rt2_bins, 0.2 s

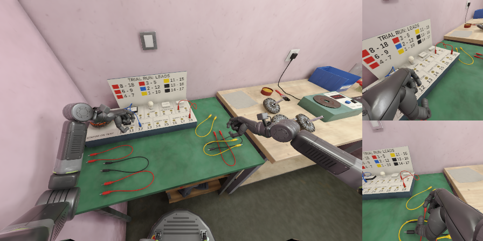R 463 -234 990, 2 67 -74, 100 -4 0, 12, tips 17 28 106, 17 66 108, 6 44 74, -10 40 66, -21 39 60. L 485 250 1002, -8 -42 -90, -98 21 -1, 22, tips 16 -21 106, 17 -72 107, 7 -43 74, -10 -40 66, -22 -39 59. Base. Head 0 45. Camera 75 -1 1457, 70 0 -71, 0 -100 0

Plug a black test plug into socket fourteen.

0 128 128 128 128 128 128 222 128 128 128 128 128 128 128 128 128 128 128 128 128 128 128 116 119 125 97 135 153 213 128 125 127 128 131 128 128 128 128 128 128 128 128 128 128 128 128 128 128 128
